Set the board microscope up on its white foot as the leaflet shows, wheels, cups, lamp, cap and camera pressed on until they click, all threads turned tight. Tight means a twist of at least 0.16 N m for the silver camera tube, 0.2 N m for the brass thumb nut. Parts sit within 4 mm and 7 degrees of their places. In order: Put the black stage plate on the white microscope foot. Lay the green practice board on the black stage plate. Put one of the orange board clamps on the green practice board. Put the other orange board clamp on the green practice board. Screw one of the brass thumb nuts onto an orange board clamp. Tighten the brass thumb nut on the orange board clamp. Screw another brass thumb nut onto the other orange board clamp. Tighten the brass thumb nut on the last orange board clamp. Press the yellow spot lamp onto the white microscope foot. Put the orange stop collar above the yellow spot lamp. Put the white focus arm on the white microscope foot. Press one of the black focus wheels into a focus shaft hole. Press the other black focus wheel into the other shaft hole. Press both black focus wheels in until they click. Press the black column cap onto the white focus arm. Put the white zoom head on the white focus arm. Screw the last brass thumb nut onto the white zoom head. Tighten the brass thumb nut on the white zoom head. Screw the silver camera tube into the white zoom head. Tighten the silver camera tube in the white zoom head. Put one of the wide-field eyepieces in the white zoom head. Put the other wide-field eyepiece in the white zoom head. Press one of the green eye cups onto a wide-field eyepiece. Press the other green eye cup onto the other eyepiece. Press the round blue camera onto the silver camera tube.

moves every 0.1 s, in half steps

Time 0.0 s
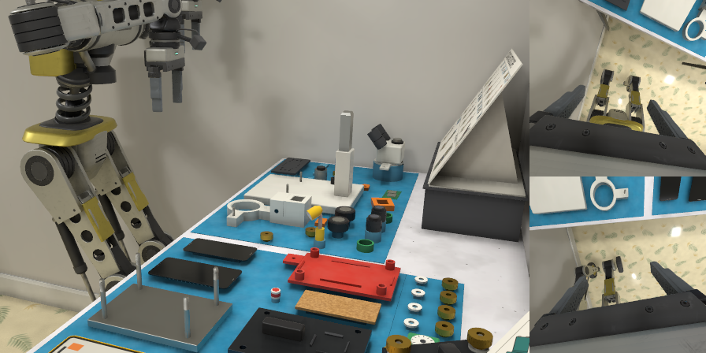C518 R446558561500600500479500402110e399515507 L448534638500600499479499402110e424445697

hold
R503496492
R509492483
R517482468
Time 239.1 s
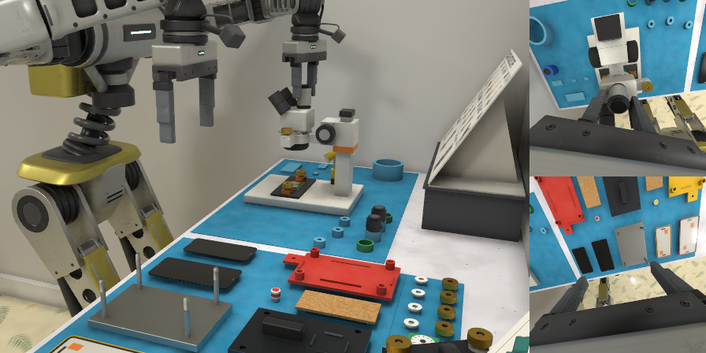C518 R472549453500600500465500406110e408514426 L524556584501600499441500419043e497504652

L500498498498384502500
L500500500498384502500e498494502
L500500500500384500500
L500500500500384500500
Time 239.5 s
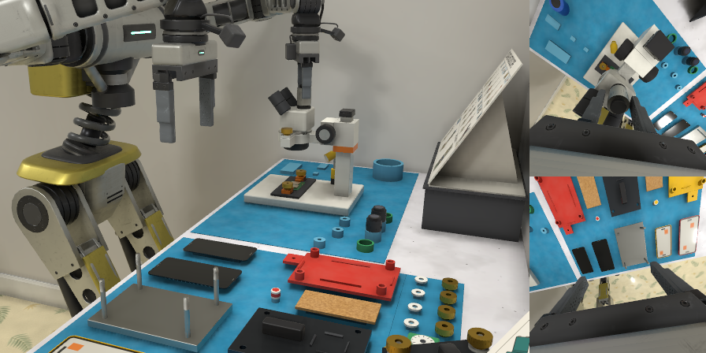C518 R472549453500600500465500406110e408514426 L524556584501600499522499402043e496503651

L500500500498384500500
L500500500498384502500e498492500
L500500498498384502500
L502500498500384500500
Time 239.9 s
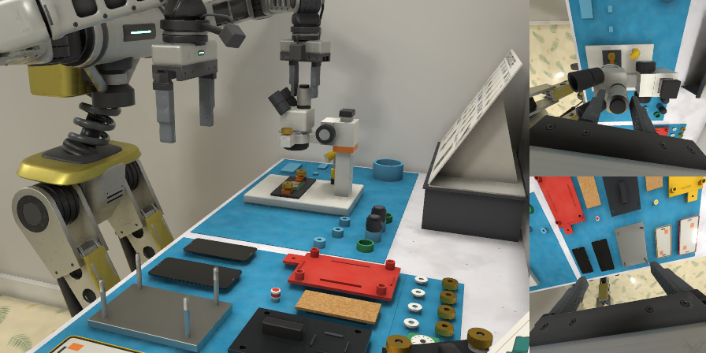C518 R472549453500600500465500406110e408514426 L524556584501600499588498452043e496502651

L500500500500410500484
L500500502500456500500
L500500500498488500500
hold
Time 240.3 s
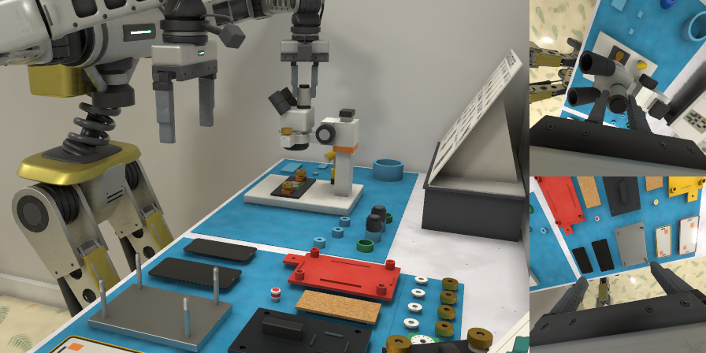C518 R472549453500600500465500406110e408514426 L524556584501600499600499491032e496502651

L500500500500526500500
L500500500500570500500e500498498
L500500500500602500500
L500500500500614498500
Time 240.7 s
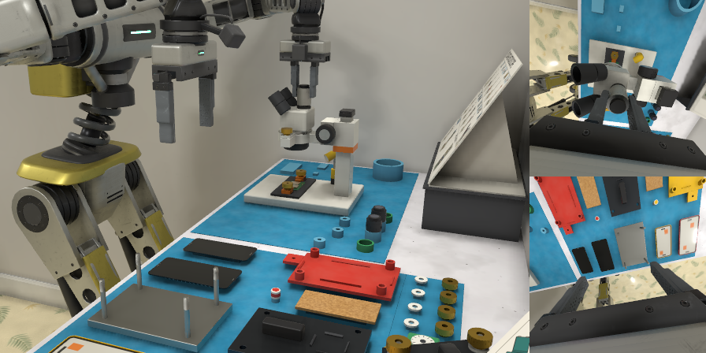C518 R472549453500600500465500406110e408514426 L524556584501600499587499450032e496502651

L500500500500616500500e500504502
L500500500500616500500
L500500500500616500500
L500500500500616500500
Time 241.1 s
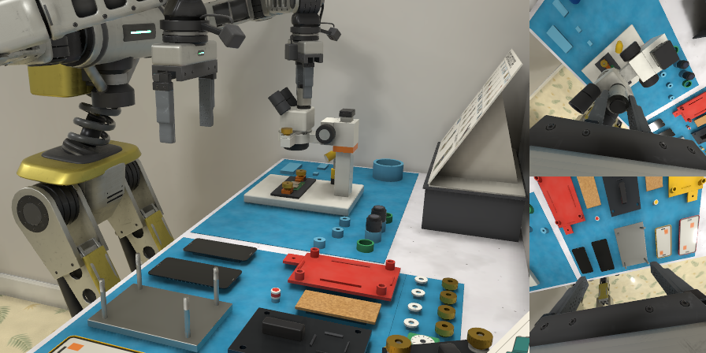C518 R472549453500600500465500406110e408514426 L524556584501600499520499402032e497503651

L500500502500616500500e497502504
L500500502500616500500
L500500500500616500500
L500500500500616500500
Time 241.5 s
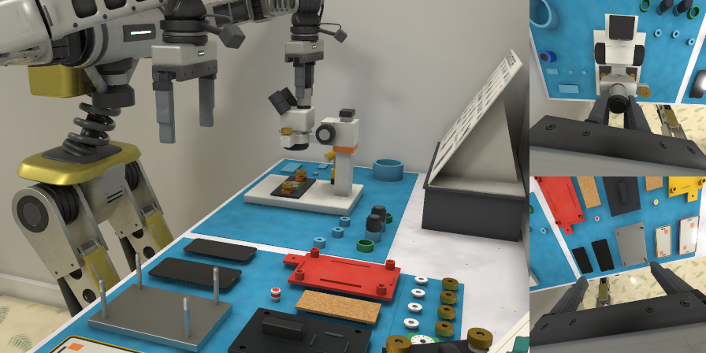C518 R472549453500600500465500406110e408514426 L524556584502600499440500420032e497504651

L500500500500616500500e500500500
L500500502502616500500
L500500502502616500500
L500500502502616500500
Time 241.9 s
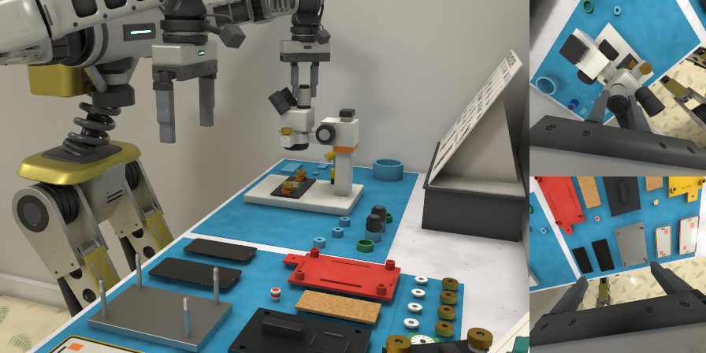C518 R472549453500600500465500406110e408514426 L524556584502600499400502492032e497505652

L500500500502616500500e500502502
L500500500502616500500
L500500500502616500500
L500500500502616500500e500500502
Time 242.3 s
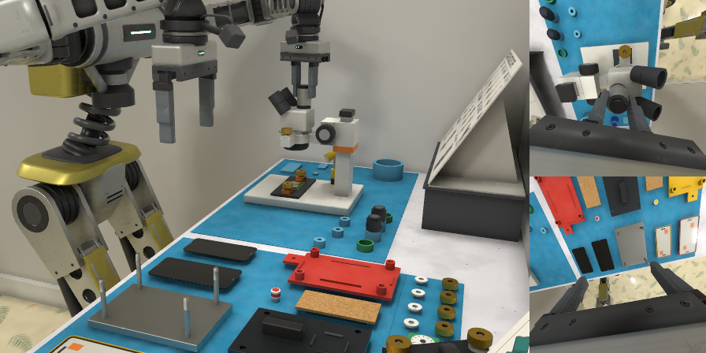C518 R472549453500600500465500406110e408514426 L524556584502600499428502569032e497506652

L500500500502616500500
L500500500502616500500
L500500500502616500500
L500500500502616500500e500502502
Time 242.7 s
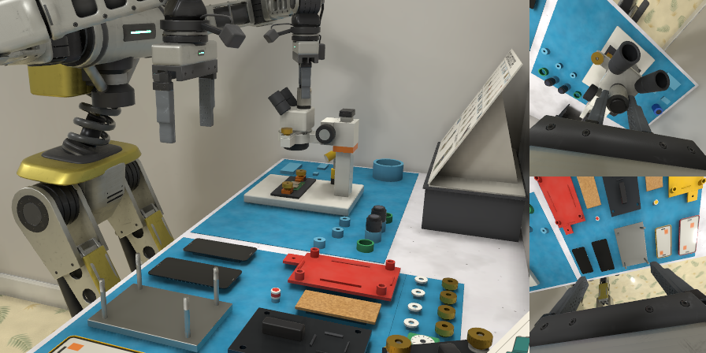C518 R472549453500600500465500406110e408514426 L524556584502600499493501600032e497507652

L500500500502616500500
L500500500502616500500
L500500500502592500500
L500500500500546500500
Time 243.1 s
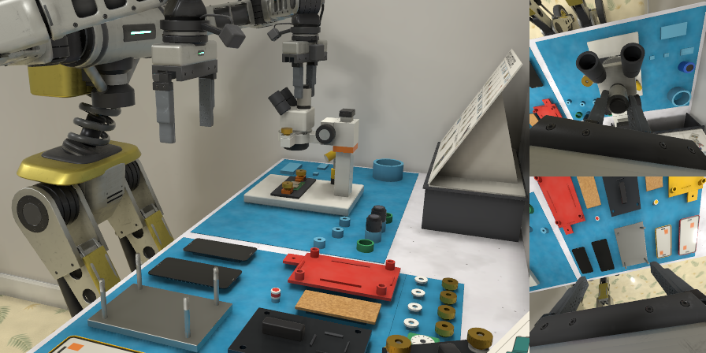C518 R472549453500600500465500406110e408514426 L524556584501600499569500572032e498508651

hold
hold
L500500500500500500511
hold
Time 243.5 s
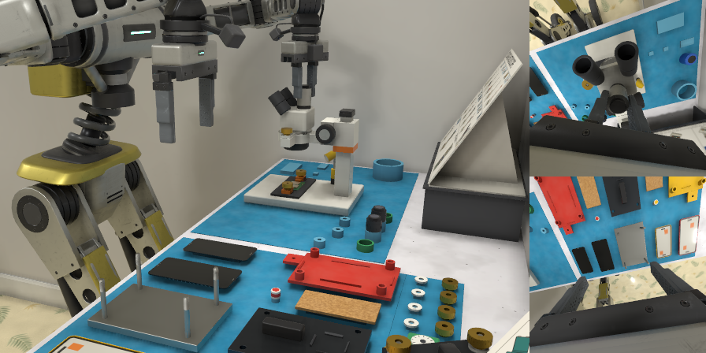C518 R472549453500600500465500406110e408514426 L524556584501600499577500564034e498508651

hold
hold
L500500500500492500500
L500500500500450500500e498490502
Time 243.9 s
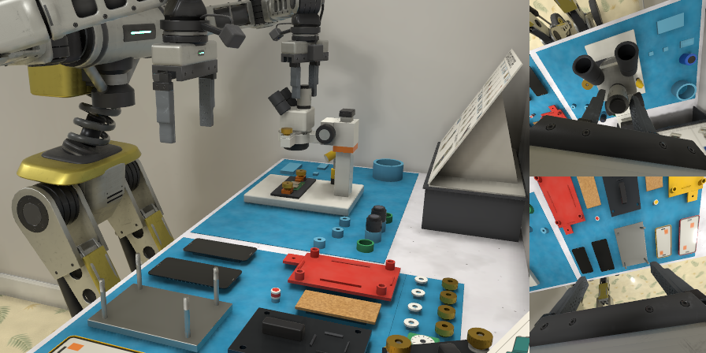C518 R472549453500600500465500406110e408514426 L524556584501600499576500564043e498508651

L500500500500406502500
L500500500498384502500
L502500502498378500500
L500500502500378500500e498494502
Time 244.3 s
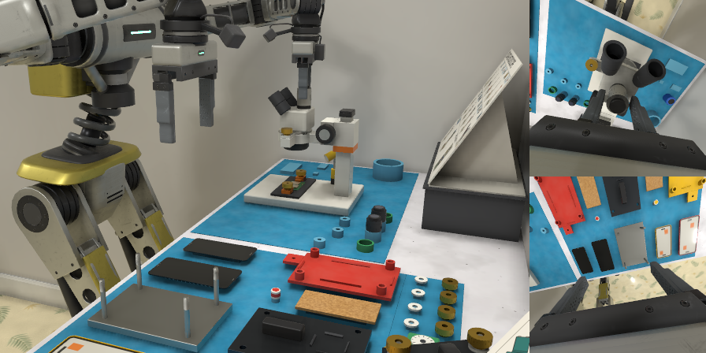C518 R472549453500600500465500406110e408514426 L524556584501600499520501598043e497507652

L500500500500378502500
L500500500498378502500
L500500500498376500500e498494502
L500500502500376500500
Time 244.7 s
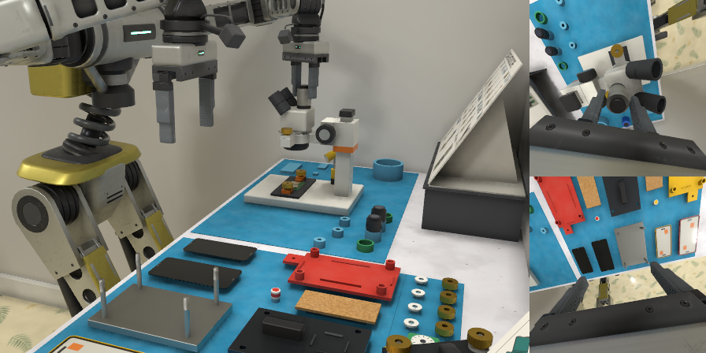C518 R472549453500600500465500406110e408514426 L524556584501600499428502569043e497506652

L500500500500378502500
L500500500498378502500
L498500500498378500500e498492500
L498500500500378500500
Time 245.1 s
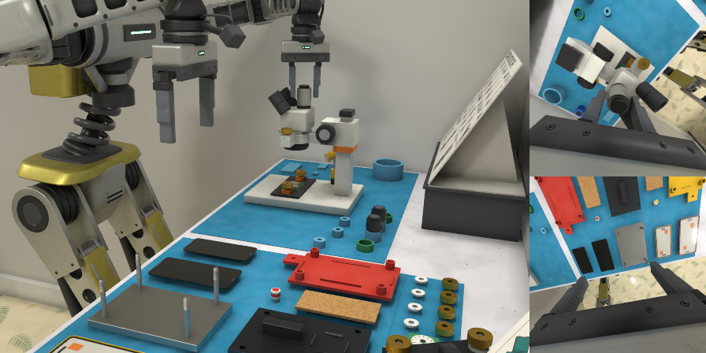C518 R472549453500600500465500406110e408514426 L524556584501600499400501498043e497505652

L500500498498378502500
L500500500498378502500e498494500
L500500500498378502500
L498500500500378500500
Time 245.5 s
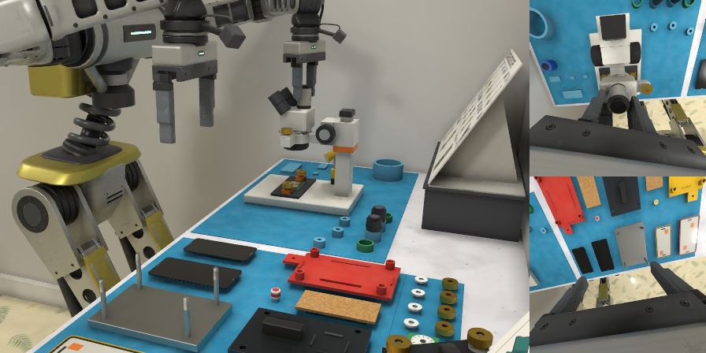C518 R472549453500600500465500406110e408514426 L524556584501600499448500415043e496504652

L500500500500376500500
L500500500498378502500e498492500
L500500498498378502500
L500500498498378500500
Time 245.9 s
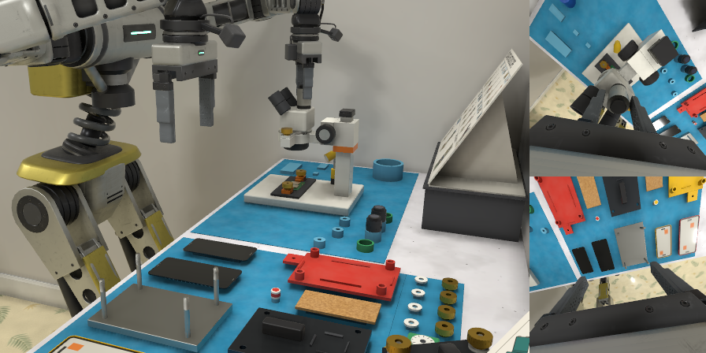C518 R472549453500600500465500406110e408514426 L524556584501600499534499406043e496503651

L500500500500378500500
L502500500498378500500e498492500
L502500500498384500484
L500500500498426500500
